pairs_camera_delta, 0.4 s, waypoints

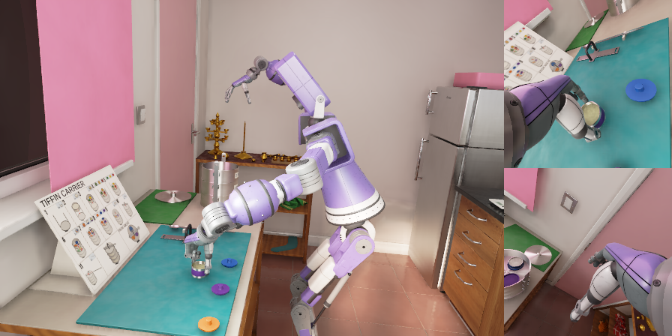R -71 -348 1942, -6 97 25, -99 -8 9, 96, tips 15 -12 123, 21 106 124, 4 106 125, -13 107 122. L -160 300 1157, -6 97 25, 63 23 -74, 41, tips 15 -9 124, 15 -85 126, 6 -44 74, -10 -40 66. Base. Camera 623, 6 -97 -24

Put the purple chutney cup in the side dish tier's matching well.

R: position x=+0 y=+0 z=+0 | L: position x=+0 y=+0 z=+0 grip=-25 thumb thumb_x=+0 thumb_y=-15 thumb_z=-1 index index_x=+1 index_y=+17 index_z=-1 middle middle_x=+0 middle_y=+0 middle_z=-1 ring ring_x=+0 ring_y=+0 ring_z=-1 | base forward=+0 left=+0 turn_left=+0.0
